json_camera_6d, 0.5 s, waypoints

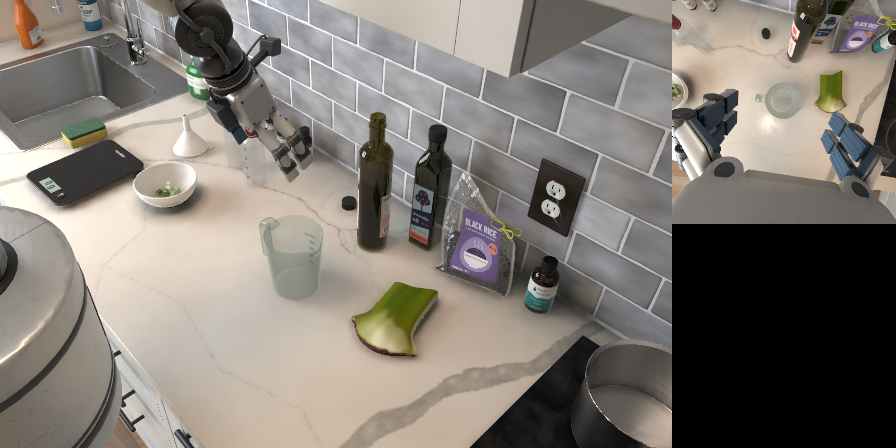R -97 -111 942, 27 54 80, 66 50 -56, 120. Camera 1738, 0 -77 -64
{"arm": {"position": [-0.097, -0.111, 0.942], "rotation": [0.703, -0.677, 0.218, 0.657, 0.501, -0.564], "gripper": 0.120}}

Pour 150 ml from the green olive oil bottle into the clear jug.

{"arm": {"position": [-0.074, -0.113, 0.990], "rotation": [0.703, -0.711, -0.029, 0.525, 0.546, -0.653], "gripper": 0.120}}
